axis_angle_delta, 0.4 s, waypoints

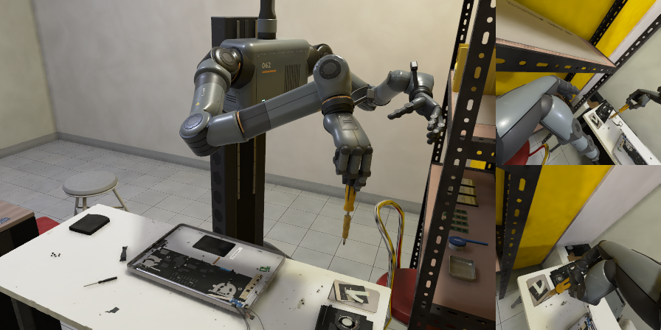R 647 -276 262, 1 -2 -100, 89 -46 2, 8, tips 16 28 123, 25 61 125, 6 45 64, -14 43 57. L 547 104 295, -5 -92 -38, -99 0 12, 96, tips 17 13 122, 29 -106 124, 6 -107 125, -18 -107 121. Camera 1070 -866 582, -73 57 -38, 61 79 1

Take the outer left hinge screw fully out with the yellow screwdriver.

right position: 1.7 0.0 -2.1; rotation: -0.01 -0.02 1.00 15.3; gripper: 0.0; thumb: 0.2 0.9 -0.2; index: -0.1 -0.8 -0.2; middle: 0.0 -0.1 0.1; ring: 0.0 0.0 0.0
left position: 0.0 -0.1 0.0
